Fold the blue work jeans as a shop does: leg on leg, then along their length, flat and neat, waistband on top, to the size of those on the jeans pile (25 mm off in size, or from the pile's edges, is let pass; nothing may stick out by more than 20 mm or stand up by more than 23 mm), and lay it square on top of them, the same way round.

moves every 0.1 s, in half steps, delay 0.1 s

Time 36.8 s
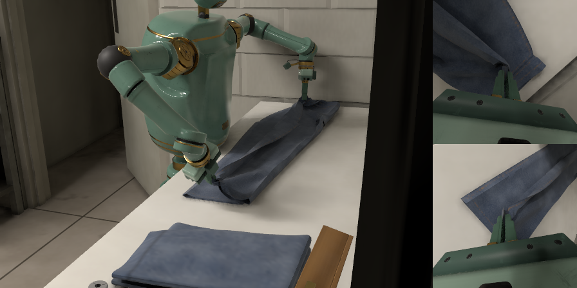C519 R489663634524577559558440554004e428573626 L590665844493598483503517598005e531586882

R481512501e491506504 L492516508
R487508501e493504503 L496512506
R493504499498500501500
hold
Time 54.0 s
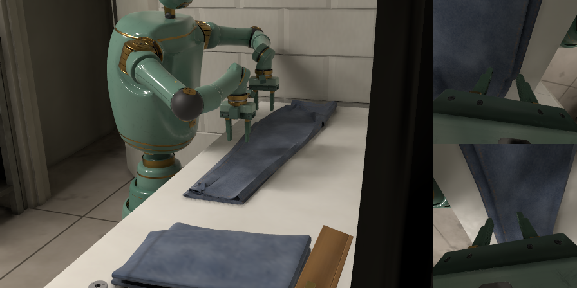C519 R512658705499600500593500463051e474609645 L543660795499600500407499537051e540598867

hold
R498504501 L498504501
R498510501 L498510501
R496520500 L496520500
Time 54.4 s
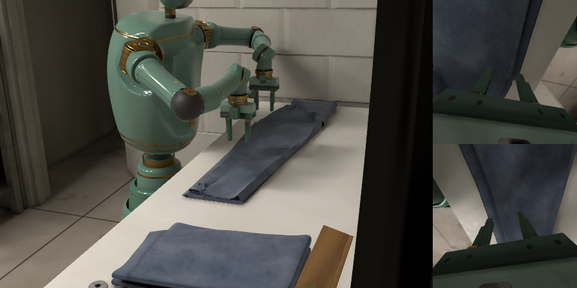C519 R512659705499600500593500463051e474609645 L543660795499600500407499537051e540598867

R496528500 L496528500
R493532499 L496534500
R494532500 L496534500
R494532500 L494534500499500498500
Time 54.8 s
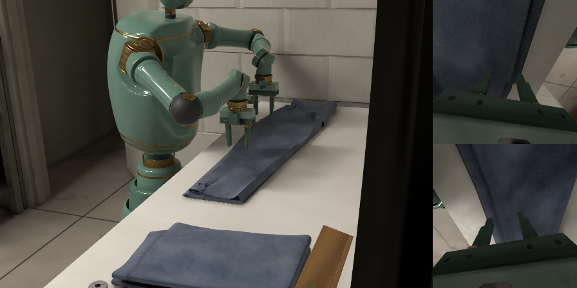C519 R511665705499600500593501463051e472614645 L542667795499600500407499537051e539602867

R494532500 L494532500
R496524500501502497500 L496524500
R496514500 L498514501
R497506499
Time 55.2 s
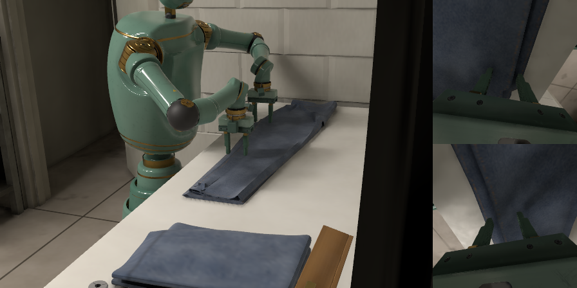C519 R511671705500600500593500462051e470617645 L541673795500600500407500537051e539604866

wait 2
R500498500
hold
R500500500 L500502500
hold
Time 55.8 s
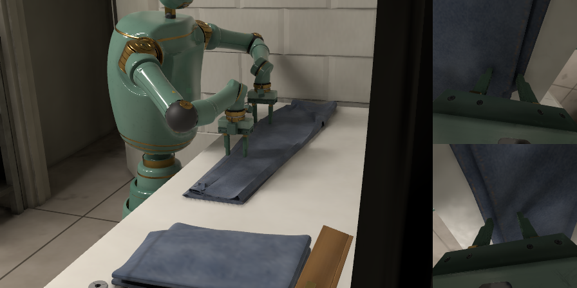C519 R510671705500600500593500462051e470618645 L541673795500600500407500537051e539605866

R500502500 L497502499
R498502501 L498502501
R498502501 L498504501
R498502501 L500504500
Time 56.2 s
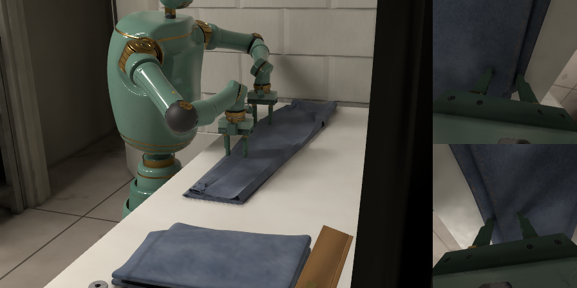C519 R510672705500600500593500462051e469618645 L541674795500600500407500537051e539605866

R500502500
R500502500 L500502500
R500502500 L500502500
R498502501 L500502500
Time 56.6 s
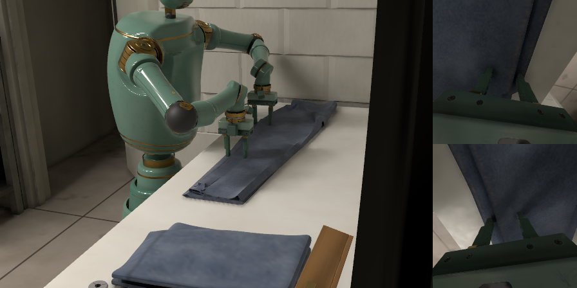C519 R510673705500600500593500462051e469619646 L541675795500600500407500537051e539605866

R498502501 L500502500
R500504500 L498502501
R500504500 L498504501
hold
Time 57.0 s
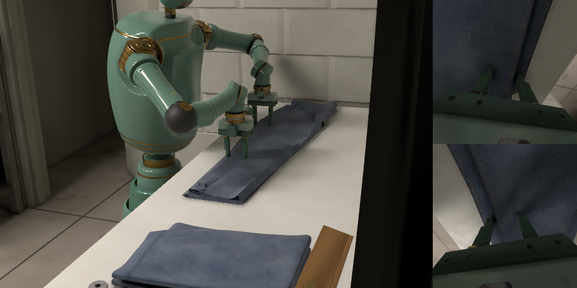C519 R510673705500600500593500462051e469619646 L541676795500600500407500537051e539606866

R498502501
hold
hold
R500500500
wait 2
R500500500501500502497 L500502500500502500497
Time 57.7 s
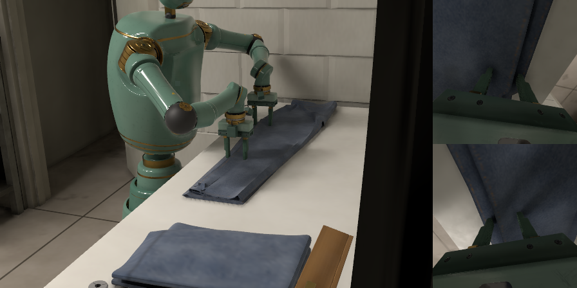C519 R510674705501600500593500462051e469619646 L541676795500600500407500537051e538606866

hold
R500502500500500500497 L500502500501500502497
R500502500
R500502500500500500497 L498502501500500500497
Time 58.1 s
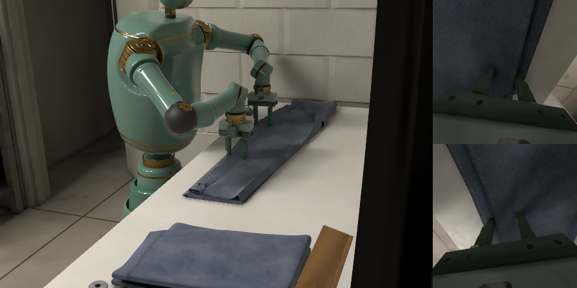C519 R511674705500600500593500462045e469619646 L541676795500600500407500538045e539606866

L500502500500500500500
R502500499500500500497 L502502499501500502497
R504502498 L504502498
R504502498500500500497 L504502498500500500497
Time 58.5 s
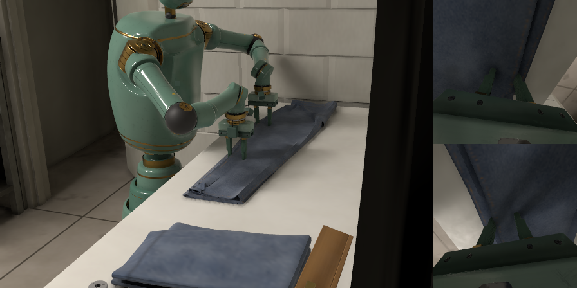C519 R511674705501600500592500462039e469619646 L541676795500600500407500538039e539606866

R504500498 L504502498
R506502498501500502497 L504502498501500502497
R506502498 L506502498
R506502498500500500497 L506502498500500500497
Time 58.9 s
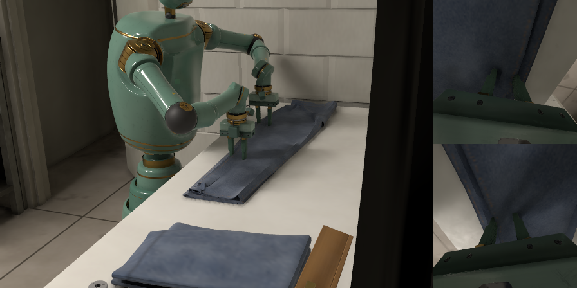C519 R512674704500600500593500462033e469619646 L542676794500600500407500538033e539606866

R506502498 L506502498
R506500498500500500497 L504502498500500500497
R506502498 L506502498
R506502498500500500497 L506502498500500500497
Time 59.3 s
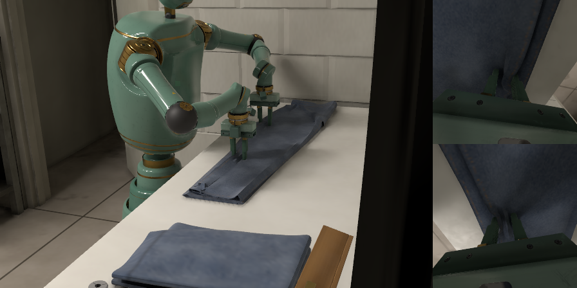C519 R513674704500600500593500462027e470619646 L543676794500600500408500538027e539606865

L506502498
R506502498500500500497 L506502498500500500497
R506502498 L506502498
R506502498498500501497 L506502498500500500497
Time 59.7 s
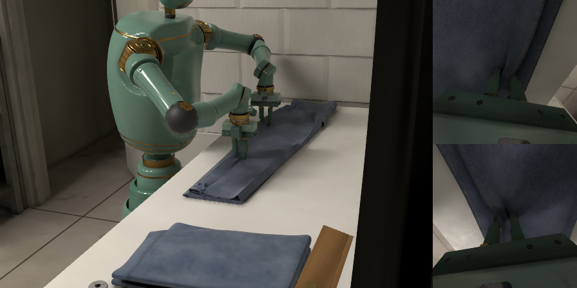C519 R514674704500600501593500462021e470619646 L544676794500600500408500538021e540606865

R505502496 L506502498
R505502496500500500497 L506502498500500500497
R506502498 L506502498
R504502498500500500497 L506502498500498500497
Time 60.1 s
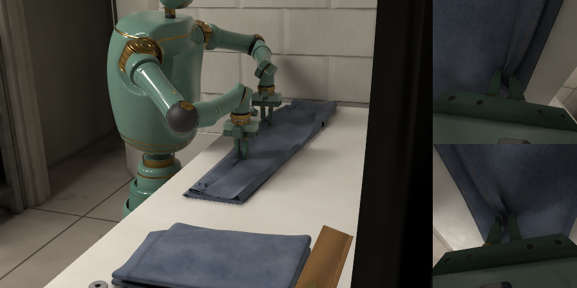C519 R515674703500600500593500462015e470619646 L545676793500600500408500538017e540606864

hold
R502500499500500500497 L502502499500500500497
hold
L500502500500500500497
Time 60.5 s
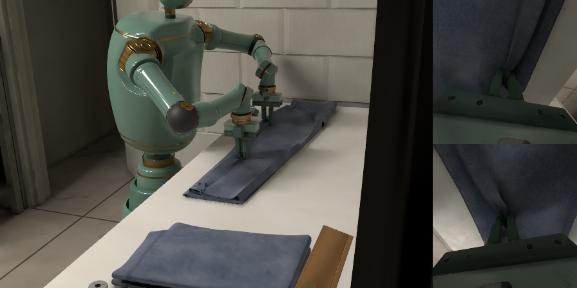C519 R515674703500600500592500462011e470619646 L545676793500600500407500538014e540606864

hold
R500502500500500500497 L502502499500500500497
R500502500500500500507
R499498498500500500507 L500500500
R497496499 L498496501
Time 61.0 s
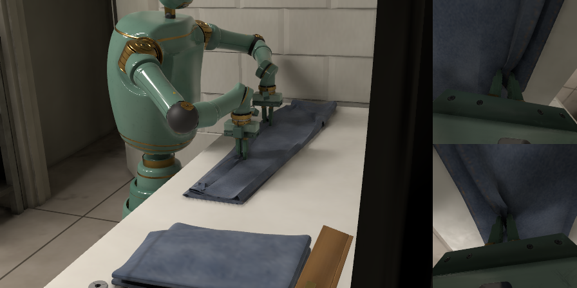C519 R515674703500600500592500462010e470619646 L545676793500600500407500538013e540606864

R494490502498498501500 L497492503
R491488504 L493488505500500500497
R487490505 L489490505
R481494506 L487494505
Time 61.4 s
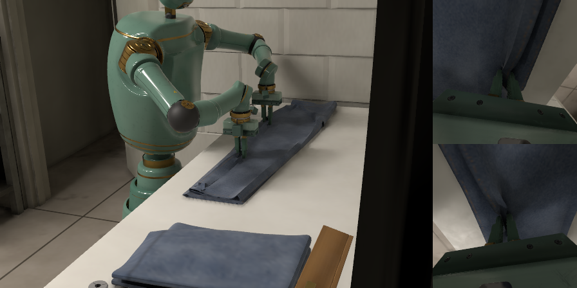C519 R514672703500600500593500463009e471618646 L545674794500600500407500538012e540605865

R479496507 L485498506
R480498508 L485500506
R480500508 L485500506
R482500508 L485498506
